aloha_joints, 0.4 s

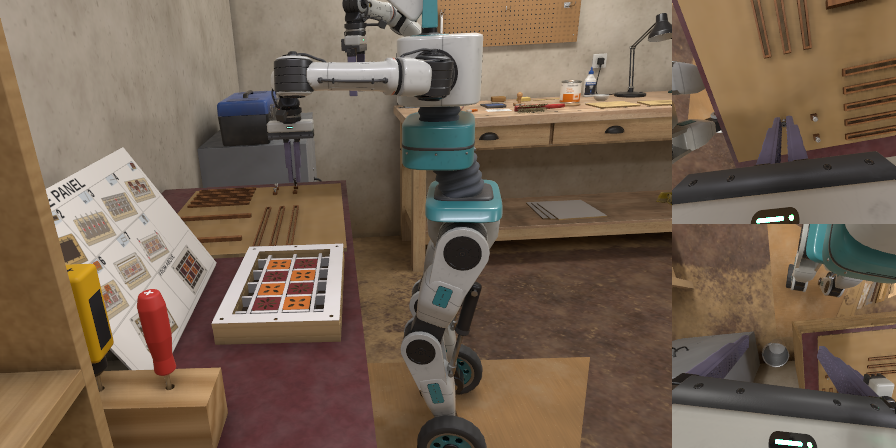R joints 135 54 -100 124 -54 98 -110, 310 -208 280, 0 0 -100, 0 100 0, 128. L joints 95 24 -101 97 93 -80 -6, 453 73 63, 1 0 -100, 98 20 0, 10. Torso joints 386. Base. Camera -19 1447 450, 23 -91 -35, -97 -23 -5
[1.651, 0.421, -1.762, 1.687, 1.622, -1.401, -0.113, 0.08, 2.352, 0.943, -1.746, 2.160, -0.937, 1.704, -1.921, 1.00, 0.386, 0.000, 0.000, 0.000]

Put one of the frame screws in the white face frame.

[1.750, 0.707, -1.744, 1.952, 1.681, -1.468, -0.141, 0.00, 2.354, 0.941, -1.744, 2.157, -0.934, 1.707, -1.921, 1.00, 0.385, 0.000, 0.000, 0.000]
